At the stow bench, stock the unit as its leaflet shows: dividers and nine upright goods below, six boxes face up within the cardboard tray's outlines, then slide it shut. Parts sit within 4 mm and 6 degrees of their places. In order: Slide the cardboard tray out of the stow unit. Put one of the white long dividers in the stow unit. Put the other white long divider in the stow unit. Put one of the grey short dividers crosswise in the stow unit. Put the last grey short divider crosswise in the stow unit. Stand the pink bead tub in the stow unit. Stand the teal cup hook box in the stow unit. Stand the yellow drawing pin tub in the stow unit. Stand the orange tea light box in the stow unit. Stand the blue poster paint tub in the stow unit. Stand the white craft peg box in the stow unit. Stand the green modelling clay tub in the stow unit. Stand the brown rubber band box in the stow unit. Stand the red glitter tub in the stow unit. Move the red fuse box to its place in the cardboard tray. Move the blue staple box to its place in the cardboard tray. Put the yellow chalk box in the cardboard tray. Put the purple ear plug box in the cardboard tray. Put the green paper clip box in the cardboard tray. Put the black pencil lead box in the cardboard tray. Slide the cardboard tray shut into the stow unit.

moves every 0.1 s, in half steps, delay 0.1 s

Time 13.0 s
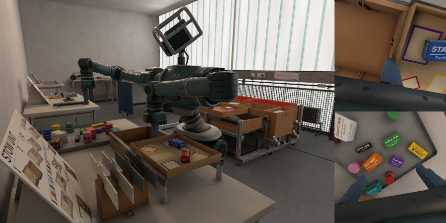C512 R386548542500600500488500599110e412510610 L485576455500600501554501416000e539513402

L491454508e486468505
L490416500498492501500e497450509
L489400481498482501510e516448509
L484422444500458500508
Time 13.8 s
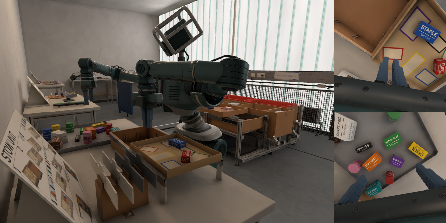C512 R386548542500600500488500599110e412510610 L479555436500600501588500453013e545504402

L470492388500420500504e506498501
L470492388499420498500e498494501
L468490389497420499503e487494502
L469494386498422501500e478500500
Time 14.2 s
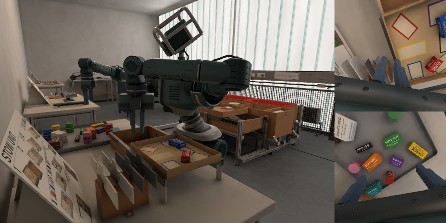C512 R386548542500600500488500599110e412510610 L473553413500600501600499509021e547505402

L467498380498428501500e470498501
L464504379500448500500
L466508385500468500500
L472512408498484501500
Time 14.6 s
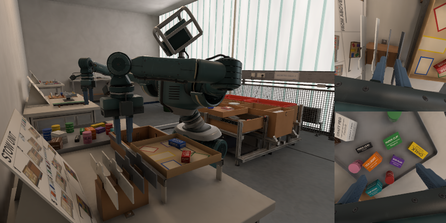C512 R386548542500600500488500599110e412510610 L466553388500600501586499551021e541504403

L481510436
L489506466
hold
hold
